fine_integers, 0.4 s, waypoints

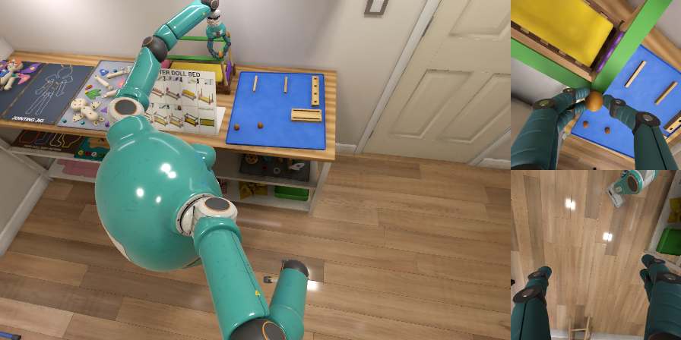R 112 -456 64, 1 1 -100, 64 77 1, 126, tips 0 -75 146, 12 74 147, -12 74 147. L 575 466 247, 1 -1 -100, 93 -37 1, 17, tips 0 17 145, 12 -16 146, -12 -18 146. Base. Camera -9 -498 1024, 30 41 -86, 74 -67 -5
11203,-45551,6413,10735,29491,166,12610,0,-7491,14557,1151,7366,14673,-1152,7367,14673,57459,46623,24696,25893,17631,51,1698,0,1692,14522,1152,-1645,14616,-1151,-1787,14597,0,0,0

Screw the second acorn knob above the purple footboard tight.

11192,-45556,6421,10516,29554,101,12610,0,-7487,14560,1151,7360,14675,-1151,7360,14675,57261,46399,24680,31052,4524,138,193,0,569,14106,1151,-848,14321,-1152,-897,14307,13,-2,-1
